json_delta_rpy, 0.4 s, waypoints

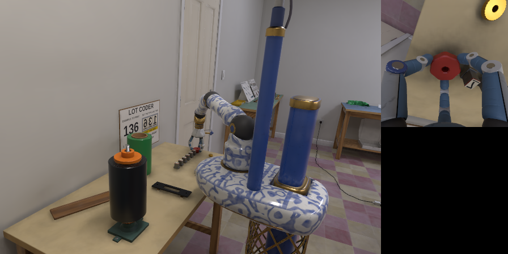R 519 -426 30, 1 1 -100, -13 99 1, 50, tips 0 -31 147, 29 17 147, -30 17 147. Base. Camera -288 985 651, 50 -82 -28, -84 -54 6

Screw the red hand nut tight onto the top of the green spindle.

{"arm": {"position": {"x": -1.3, "y": 15.6, "z": 67.6}, "rotation": {"roll": -0.3, "pitch": -0.3, "yaw": 0.0}, "grip": 0.23, "thumb": {"thumb_x": 0.0, "thumb_y": 32.0, "thumb_z": -16.0}, "index": {"index_x": -39.0, "index_y": -22.0, "index_z": -25.0}, "middle": {"middle_x": 38.0, "middle_y": -22.0, "middle_z": -24.0}}, "base": {"forward": 0.0, "left": 0.2, "turn_left": 0.0}}
